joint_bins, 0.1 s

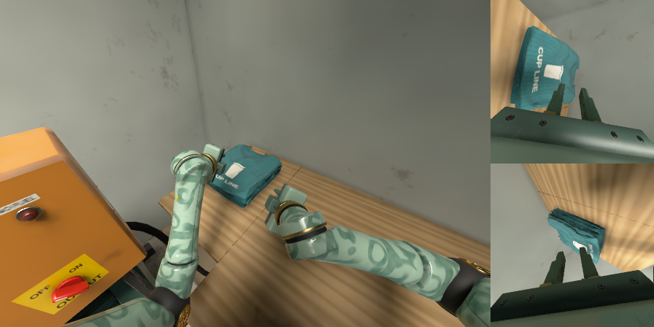R joints 61 23 -75 127 42 -112 44, 487 -17 211, 81 21 -54, -58 34 -74, 28. L joints 30 -9 -5 117 18 -94 -78, 601 184 240, 87 0 -49, 47 -28 83, 28. Torso joints 319. Base. Head 10 38. Camera 158 15 588, 78 14 -62, 17 -99 0

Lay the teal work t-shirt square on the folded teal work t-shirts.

128 129 129 129 130 126 128 159 129 127 128 128 128 126 128 159 128 128 128 128 128 128
